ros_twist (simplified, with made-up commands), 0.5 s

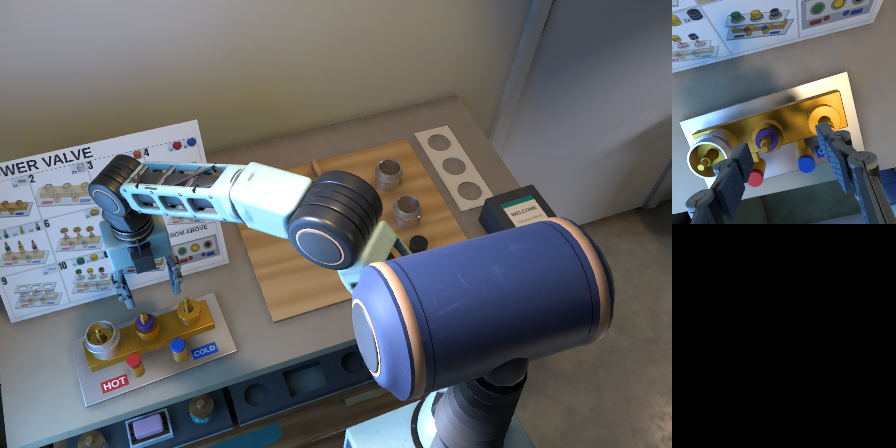R 444 387 144, 0 0 -100, 0 -100 0, 68. Base. Camera -262 390 1193, 55 -27 -79, -39 -92 5

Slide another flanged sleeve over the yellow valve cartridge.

twist: {linear: {x: 0.032, y: -0.241, z: 0.007}, angular: {x: 0.01, y: 0.00, z: 0.26}}
gripper: {position: 0.068}
cmd_vel: {linear: {x: 0.000, y: 0.000}, angular: {z: 0.000}}
